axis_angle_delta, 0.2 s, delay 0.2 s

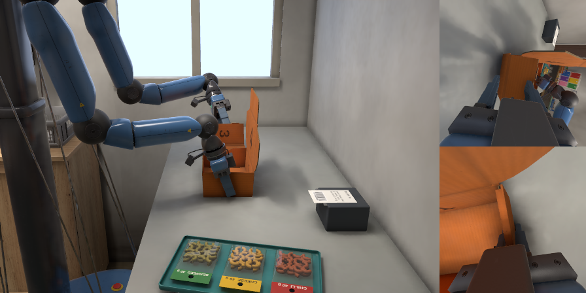R 536 -83 21, 33 1 -94, 2 -100 0, 14. L 529 232 133, 30 -71 -64, 1 -67 74, 55. Base. Camera 493 -1216 568, 1 94 -33, 100 -1 0

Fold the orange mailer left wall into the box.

right position: 0.1 -0.1 -0.8; rotation: 0.32 -0.95 0.06 0.8; gripper: 1.1
left position: 0.1 -6.1 -2.0; rotation: -0.67 -0.46 0.58 7.5; gripper: 8.8
base: 0.0 0.0 0.0
